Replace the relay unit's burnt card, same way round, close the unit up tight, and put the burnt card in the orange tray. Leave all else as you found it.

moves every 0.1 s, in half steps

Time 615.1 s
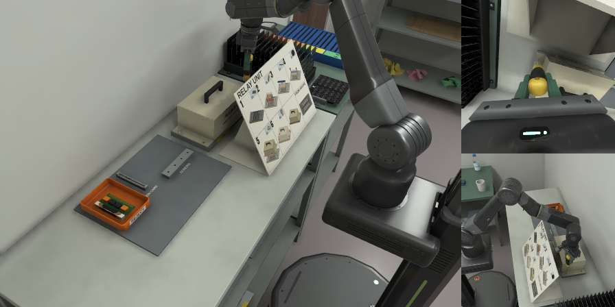C542 R527688573500600500484500401031e567585502

R501502497500604500500
R501502497502568499500
R501502497500528500500
R501502497500508500500
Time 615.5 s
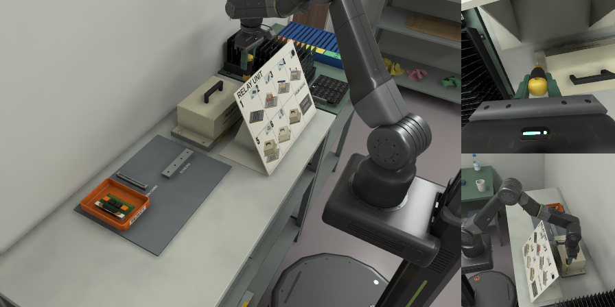C542 R527688573500600500440500420031e567585502

hold
R501502497500502500500
R501502497500494500500
R501500497500486500500
R501492497500488500500
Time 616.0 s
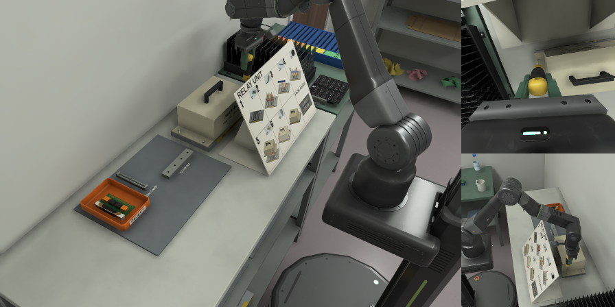C542 R527688573500600500444500417031e567585502

R501484497
R501472497
R501466497500498500500
R499474498500484500500
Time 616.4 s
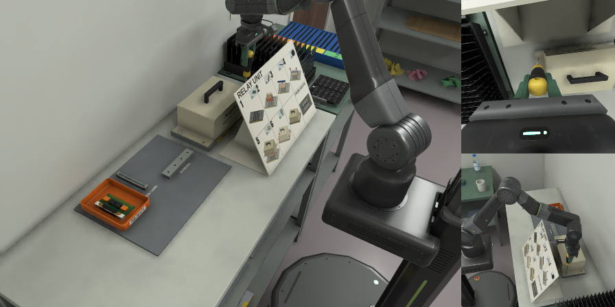C542 R527683573500600500446500416031e568583501

R496488500500468500500
R492496503500444500500
R489498504501420502500
R487496505501408502500
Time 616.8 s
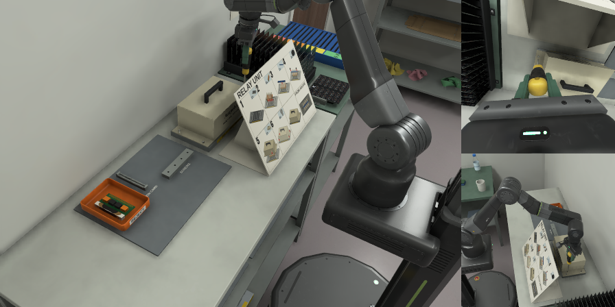C542 R525682574500600500475500403031e567584501

R485496506500402500500
R486496507500400500500
R485498506500400500500
R485496506501400502500
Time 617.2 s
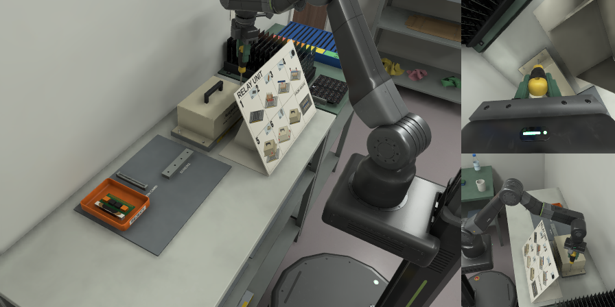C542 R522682576500600500554500416031e565586503

R485496506500398500500
R488496507500398500500
R488496507498400501500
R486496507498400501500
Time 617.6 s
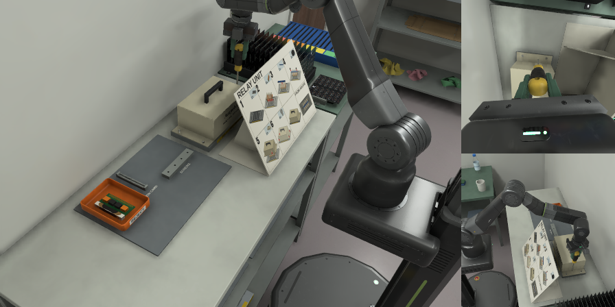C542 R518681577500600500597500476031e563589504

R485496506500400500500
R487496505500400500500
R487496505501398502500
R486496507501398502500
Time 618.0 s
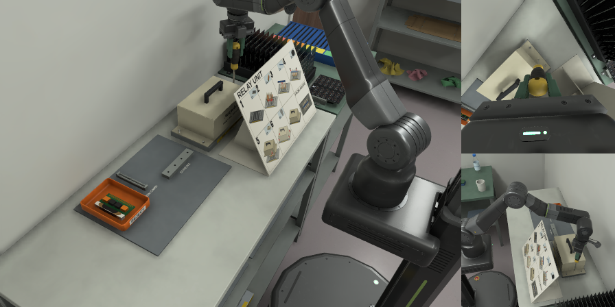C542 R515681579500600499587500549031e561591505

R486496507500400500500
R485496506500400500500
R485498506500398500500
R485496506501398502500
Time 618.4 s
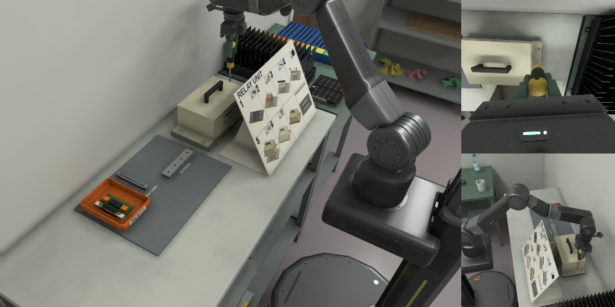C542 R512681581500600500539500592031e559594507

R485496506501400502500
R487496505500400500500
R485496506500400500500
R485496506501402502500
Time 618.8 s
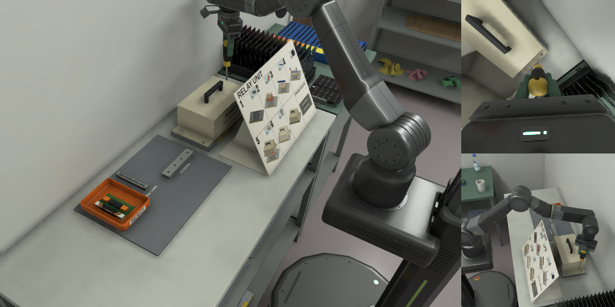C542 R508680583500600500457500590031e557597508

R487496505501406502500
R489496504500418500500
R491496503500432500500
R494496502500452500500
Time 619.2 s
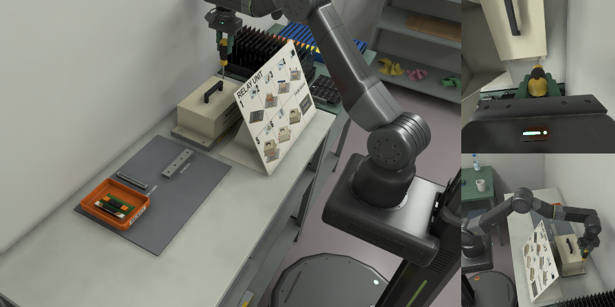C542 R506680584500600500413500549031e555600509

R498498501501470502500
R499498498501486502500
hold
hold
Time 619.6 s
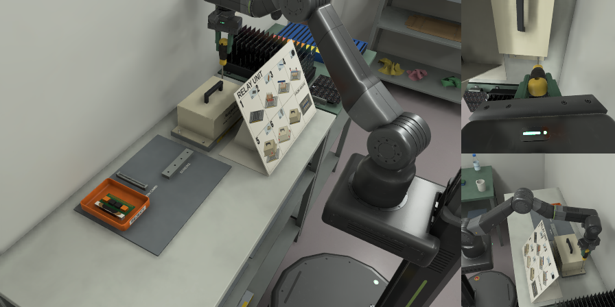C542 R505680585500600500407500537031e555600509

hold
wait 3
R502504499500514500500
R500510500500530500500
R500514500499544498500
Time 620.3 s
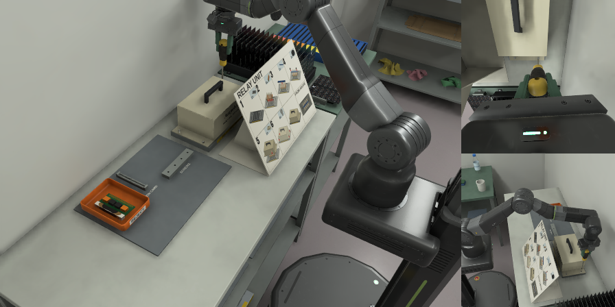C542 R505681585500600500411500546031e555601510

R502514499501548497500
R501514497502538499500
R501510497501522502500
R501508497500510500500
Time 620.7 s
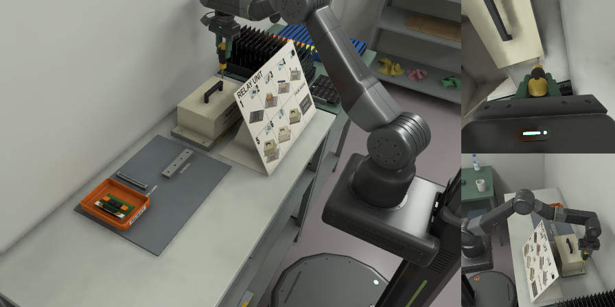C542 R505684585500600500427500569031e554602510

R501510497
R501512497
R501510497
hold
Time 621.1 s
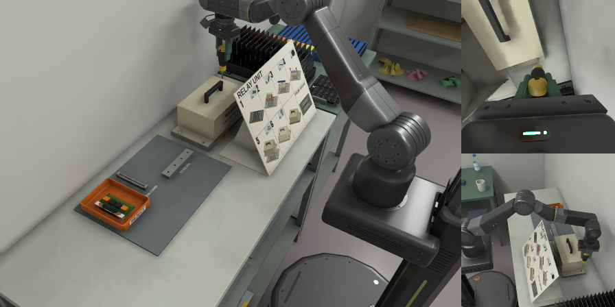C542 R505687585500600500428500570031e554603511

hold
R501502497500544500500
R501502497500590500500
R501502497500608500500
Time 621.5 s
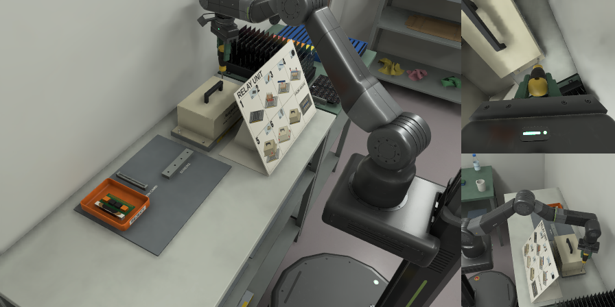C542 R505687585500600500454500589031e554603511

R499502498500608500500
R499502498500608500500
R501502497502610499500
R501502497502610499500
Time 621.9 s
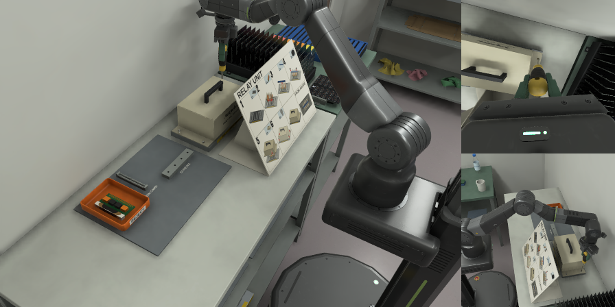C542 R505687585500600500522500598031e554603511

R501502497500610500500
R502502499500610500500
R502502499500610500500
R501502497500608500500
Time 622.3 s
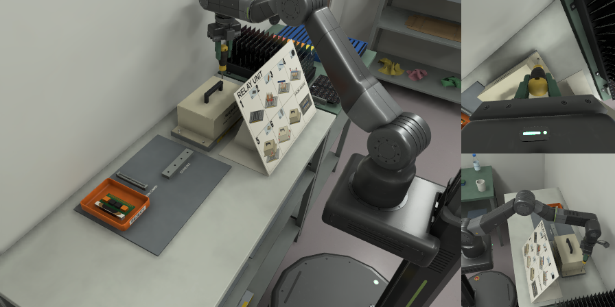C542 R505687586500600500591500542031e554603511

R501502497500608500500
R501502497500610500500
R501502497500610500500
R501502497500610500500
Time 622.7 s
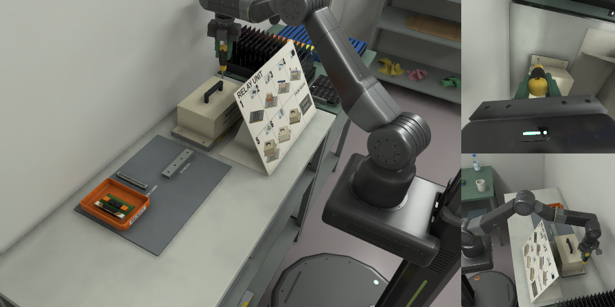C542 R505687586500600500596500474031e554603511

R501502497500610500500
R501502497500608500500
R501502497500600500500
R501496497500558500500
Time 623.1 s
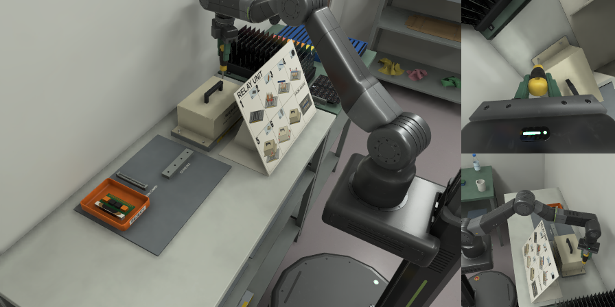C542 R505687586500600500541500409031e554603511

R501490497500504500500
R501490497500450500500
R501494497500414500500
R501498497500398500500
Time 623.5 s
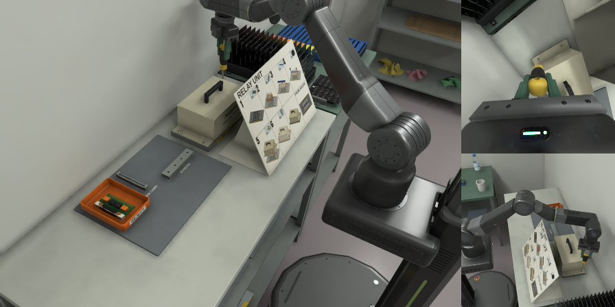C542 R505686586500600500564500423031e554603511

R499498496500396500500
R499496496500396500500
R501496497500394500500
R501498497500394500500
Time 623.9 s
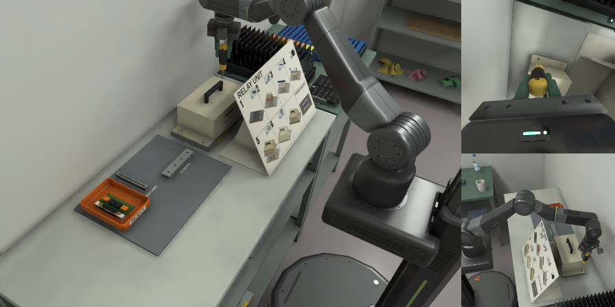C542 R505686586500600500598500481031e554603511

R501498497498396501500
R500498496498396501500
R501498497500394500500
R501498497501394502500
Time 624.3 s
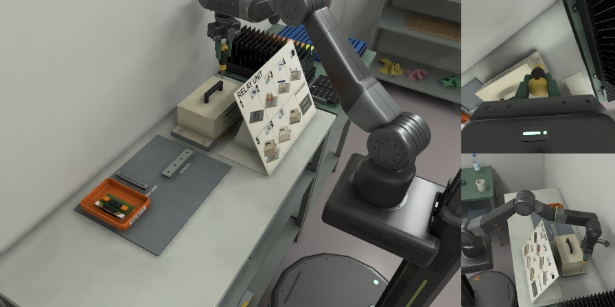C542 R505686585500600500577500564031e554603511

R500496496501396502500
R503496497500396500500
R503498497500394500500
R501498497500394500500
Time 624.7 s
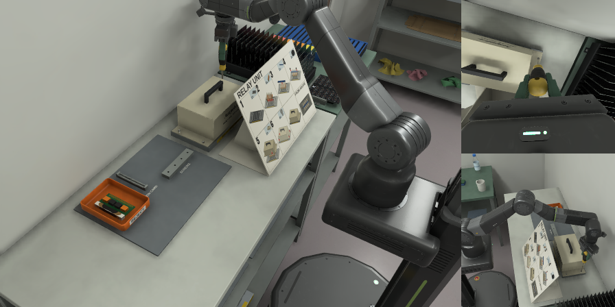C542 R505686585500600500510500600031e554603511

R501498497500394500500
R500498496500394500500
R501498497501396502500
R501496497501396502500
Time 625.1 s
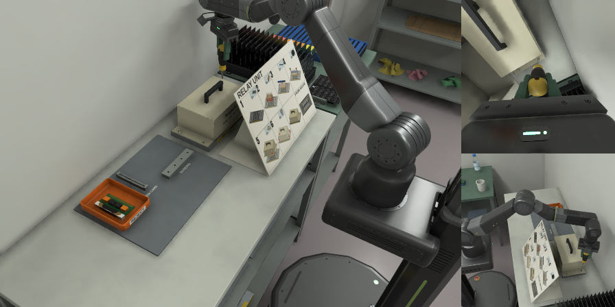C542 R505686585500600500436500577031e554603511

R503496497500394500500
R503498497500394500500
R502498499500394500500
R502498499501394502500
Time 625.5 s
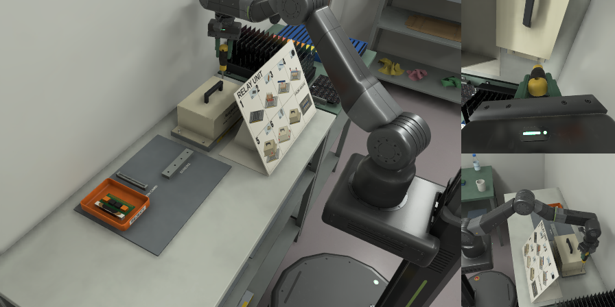C542 R505686585500600500400500509031e554603511

R501498497501402502500
R501500497500440500500
R501502497500478500500
R501504497
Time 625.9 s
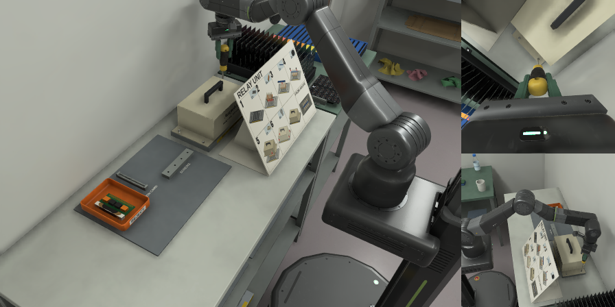C542 R505687585500600500407500463031e554603511

R501504497
hold
hold
R501502497500544500500
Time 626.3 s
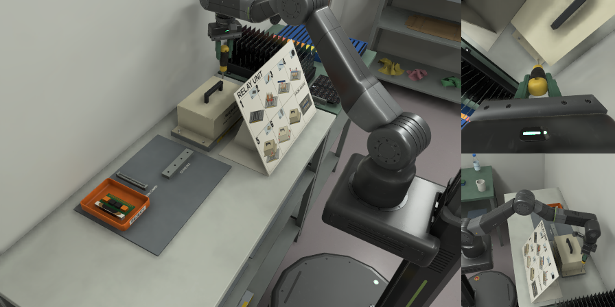C542 R505687585500600500407500463031e554603511

R501502497500588500500
R501502497500606500500
R499502496501608497500
R499502496501608497500
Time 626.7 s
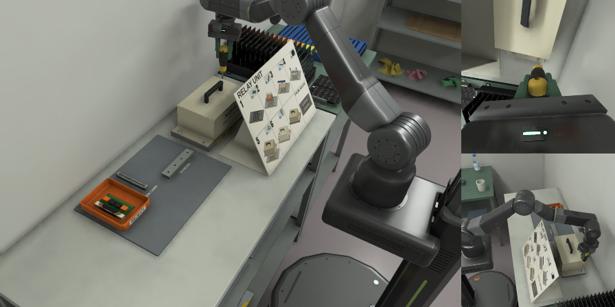C542 R505687585500600500405500532031e554603511

R501502497500608500500
R501502497500610500500
R501502497500610500500
R501502497502608499500
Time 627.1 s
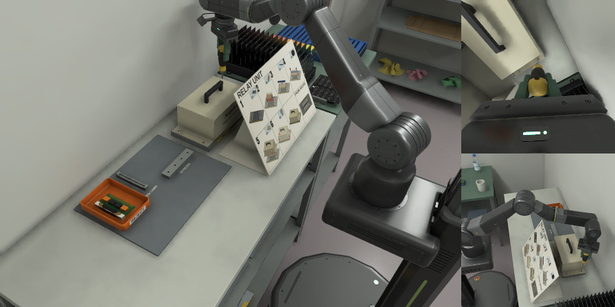C542 R505687585500600500457500590031e554603511

R501502497500608500500
R501502497500608500500
R499502498499608498500
R499502498499610498500
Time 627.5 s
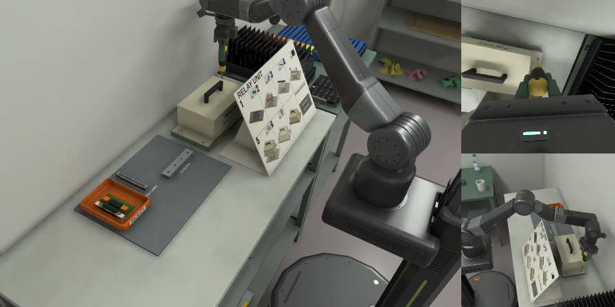C542 R505687585500600500534500594031e554603511

R501502497500610500500
R503502497500608500500
R501502497500608500500
R501502497500608500500
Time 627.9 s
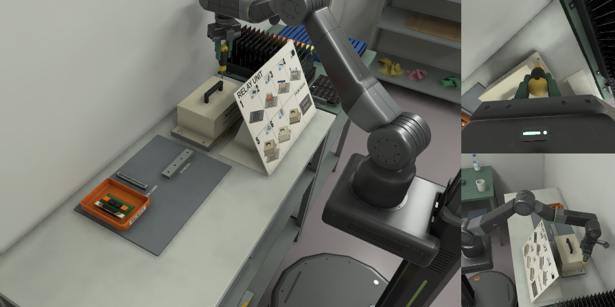C542 R505687585500600500591500541031e554603511

R501502497500608500500
R501502497500608500500
R501502497500608500500
R501502497500608500500
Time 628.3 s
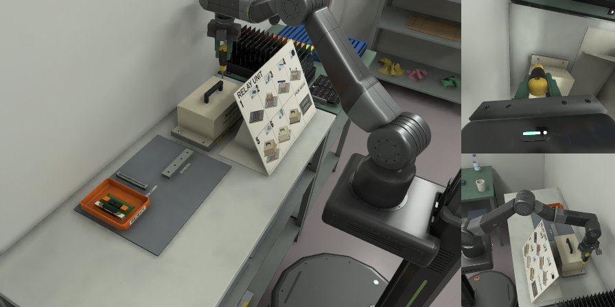C542 R505687586500600500593500463031e554603511

R501502497500608500500
R501502497500608500500
R501502497500600500500
R501496497500556500500
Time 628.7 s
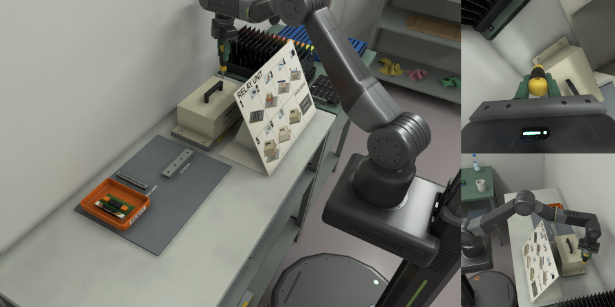C542 R505687586500600500540500409031e554603511

R501490497500504500500
R501490497500450500500
R501494497500414500500
R501498497500398500500
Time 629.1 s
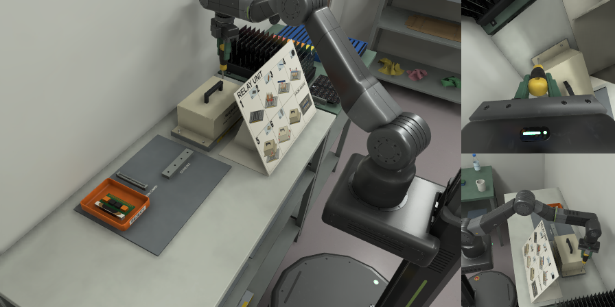C542 R505686586500600500564500423031e554603511

R500498496500396500500
R500496496498394501500
R501496497498394501500
R501498497500396500500
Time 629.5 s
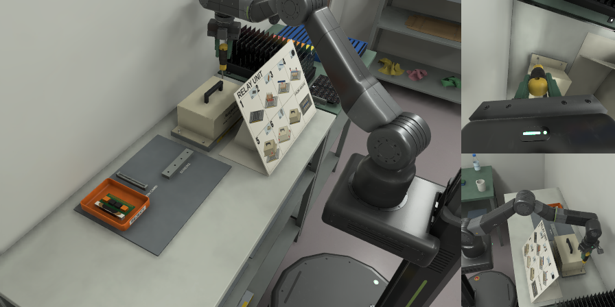C542 R505686586500600499600500491031e554603511

R501498497501396502500
R499496496501394502500
R501498497500394500500
R500498496500394500500
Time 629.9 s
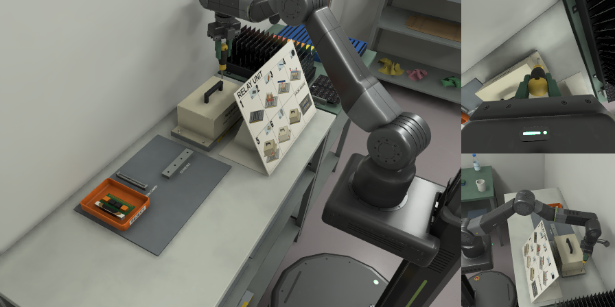C542 R505686585500600500577500564031e554603511

R501498497500396500500
R501496497500396500500
R503498497500394500500
R501498497500394500500
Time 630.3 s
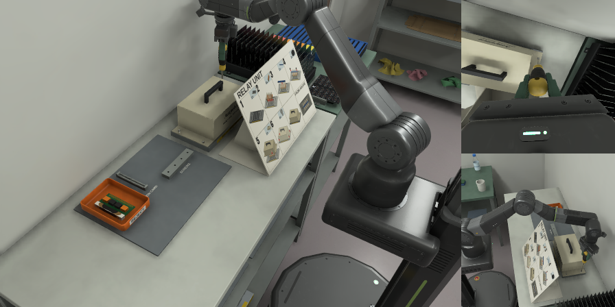C542 R505686585500600500520500598031e554603511

R501498497500394500500
R501498497500394500500
R503498497501396502500
R503496497501396502500
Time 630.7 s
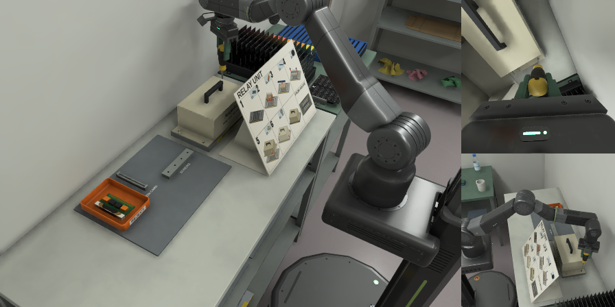C542 R505686585501600500444500583031e554603511

R503496497500394500500
R501498497500394500500
R499498498500396500500
R501498497500396500500
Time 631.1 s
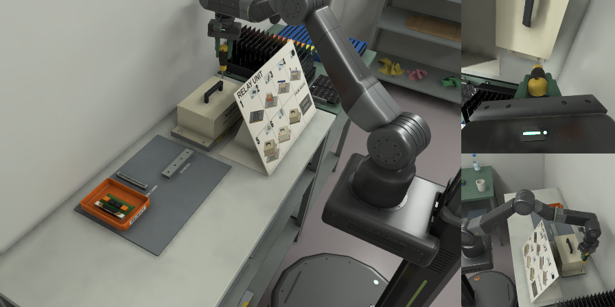C542 R505686585500600500400500510031e554603511

R501498497500402500500
R501500497500438500500
R501502497501476502500
R501504497
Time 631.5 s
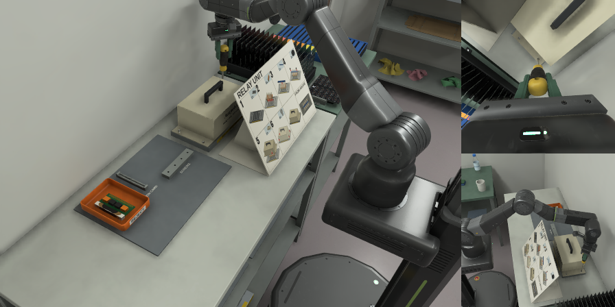C542 R505687585500600500407500463031e554603510

R502504499500500500500
hold
hold
R501502497
hold
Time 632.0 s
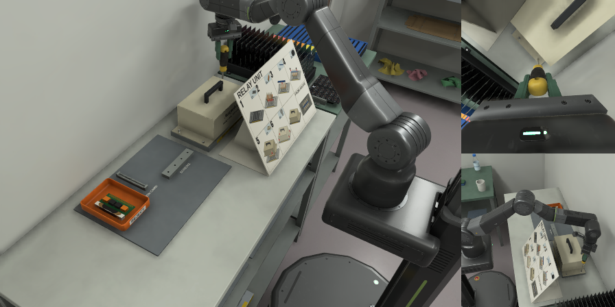C542 R505687585500600500407500463031e554603511

R501502497500508500500
R501502497500544500500
R501502497500584500500
R500502496500604500500
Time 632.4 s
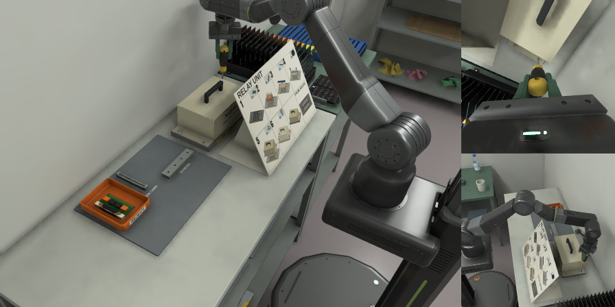C542 R505687585500600500400500503031e554603511

R500502496502608499500
R500502496502610499500
R499502498500610500500
R500502500500608500500
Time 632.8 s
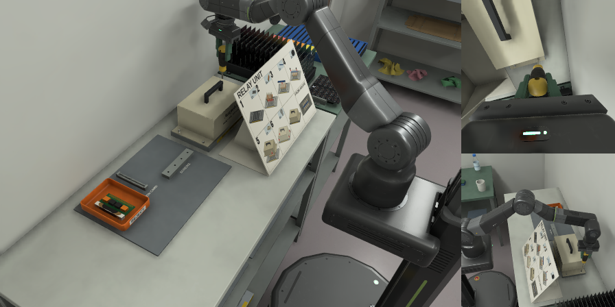C542 R505687585500600500433500574031e554603511

R499502498500608500500
R501502497500608500500
R501502497500608500500
R501502497500610500500
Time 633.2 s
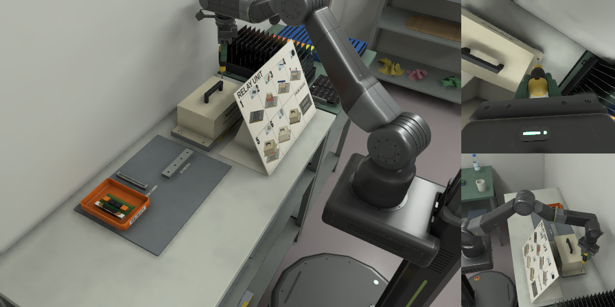C542 R505687585500600500505500600031e554603511

R499502498500610500500
R499502498500608500500
R499502498500608500500
R501502497500610500500
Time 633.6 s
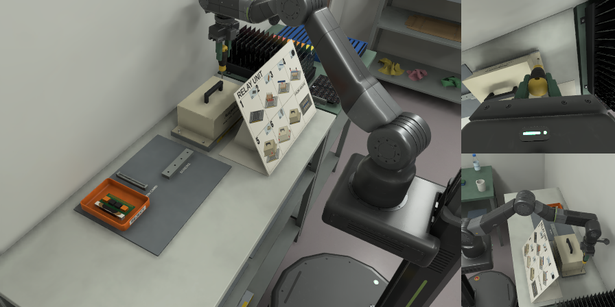C542 R505687586500600500575500566031e554604511

R501502497500610500500
R501502497500608500500
R501502497500608500500
R501502497500608500500
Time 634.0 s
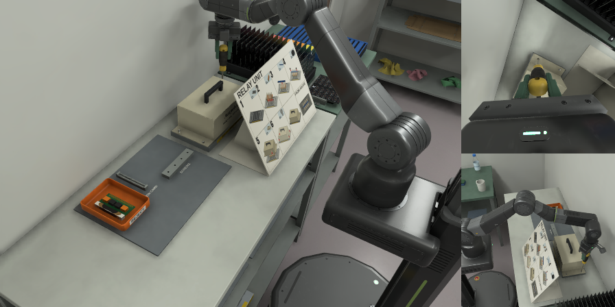C542 R505687586500600500600500492031e554604511

R501502497500608500500
R501502497500610500500
R501502497500610500500
R501502497500608500500
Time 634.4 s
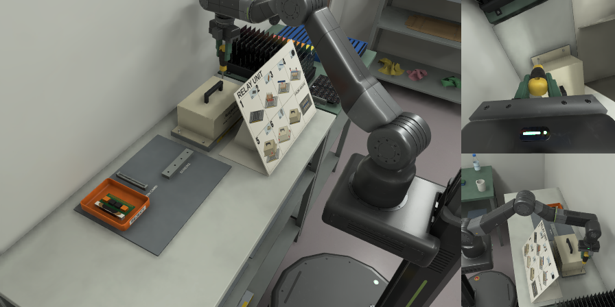C542 R505687586500600500564500423031e554604511

R501502497500600500500
R501496497500558500500
R501490497500504500500
R501490497500450500500
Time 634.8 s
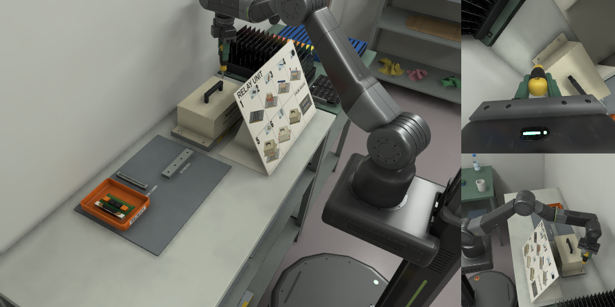C542 R505686586500600500542500409031e554603511

R500494496500414500500
R499498496500398500500
R499498498500396500500
R501498497501396502500
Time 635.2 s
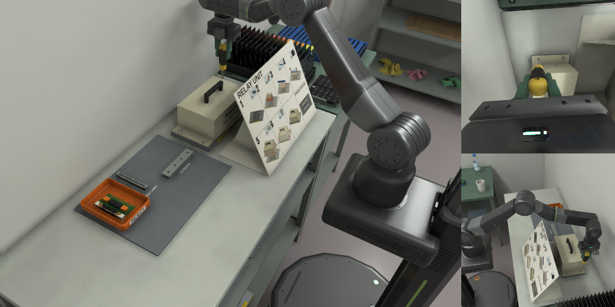C542 R505686586500600500588500453031e554604511

R501498497501396502500
R501496497500394500500
R500498496499394498500
R500498496500394500500
